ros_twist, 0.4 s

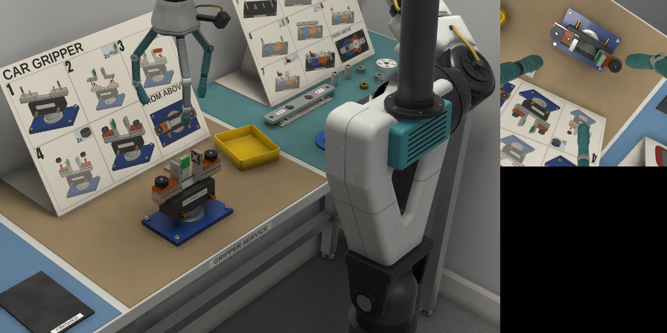R 424 95 250, 0 1 -100, 0 100 1, 106, tips 0 -58 200, 52 30 200, -52 30 200. Camera -554 968 976, 56 -62 -55, -73 -69 2

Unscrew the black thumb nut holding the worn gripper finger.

twist: {linear: {x: -0.043, y: -0.132, z: -0.075}, angular: {x: 0.00, y: 0.00, z: 0.00}}
gripper: {position: 0.070}
thumb: {thumb_x: 0.000, thumb_y: 0.040, thumb_z: 0.000}
index: {index_x: -0.032, index_y: -0.018, index_z: 0.000}
middle: {middle_x: 0.032, middle_y: -0.018, middle_z: 0.000}
